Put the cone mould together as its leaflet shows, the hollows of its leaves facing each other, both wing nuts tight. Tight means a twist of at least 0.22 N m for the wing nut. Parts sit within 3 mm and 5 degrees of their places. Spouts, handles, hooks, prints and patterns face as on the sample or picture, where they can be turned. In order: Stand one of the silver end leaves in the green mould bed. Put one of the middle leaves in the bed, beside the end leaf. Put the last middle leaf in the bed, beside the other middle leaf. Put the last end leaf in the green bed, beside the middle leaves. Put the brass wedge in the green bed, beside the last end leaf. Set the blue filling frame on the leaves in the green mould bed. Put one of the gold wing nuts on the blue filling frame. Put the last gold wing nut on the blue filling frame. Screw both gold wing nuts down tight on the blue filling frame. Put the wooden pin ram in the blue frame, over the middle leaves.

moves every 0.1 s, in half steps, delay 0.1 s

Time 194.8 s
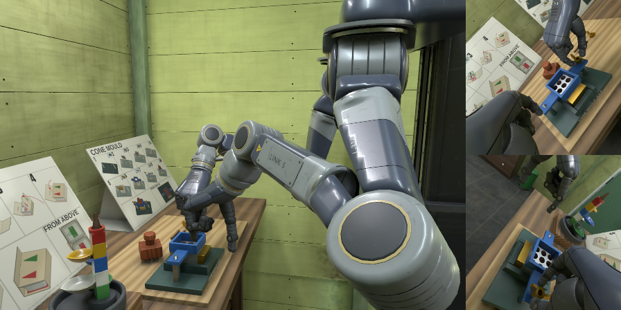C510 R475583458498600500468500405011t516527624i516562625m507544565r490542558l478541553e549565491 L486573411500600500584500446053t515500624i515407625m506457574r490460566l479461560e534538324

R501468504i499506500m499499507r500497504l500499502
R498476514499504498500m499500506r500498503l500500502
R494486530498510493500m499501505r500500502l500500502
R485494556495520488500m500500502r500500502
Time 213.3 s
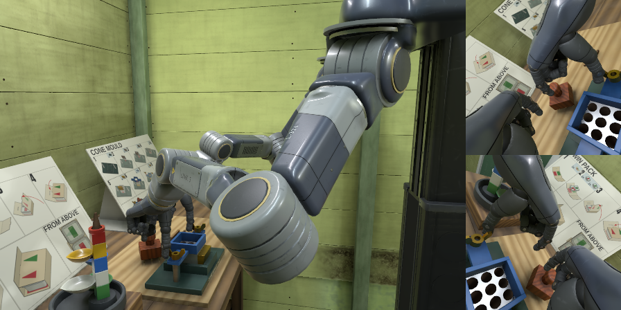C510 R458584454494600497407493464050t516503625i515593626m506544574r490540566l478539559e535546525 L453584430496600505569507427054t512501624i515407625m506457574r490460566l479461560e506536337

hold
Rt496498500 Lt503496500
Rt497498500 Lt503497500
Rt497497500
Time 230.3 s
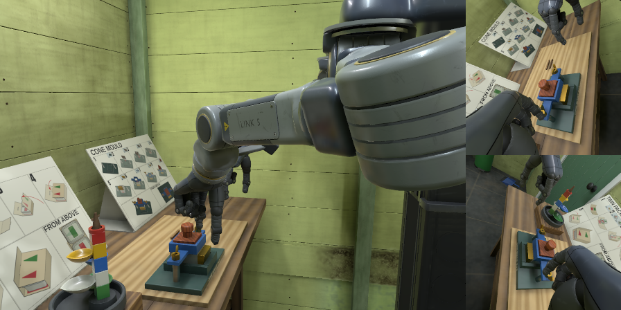C510 R499565468500600500432500426040t515509624i515584625m506544574r490541565l479539559e556518554 L485565404500600500546500411039t515491624i515416625m506457574r490460566l479461559e530504311

done
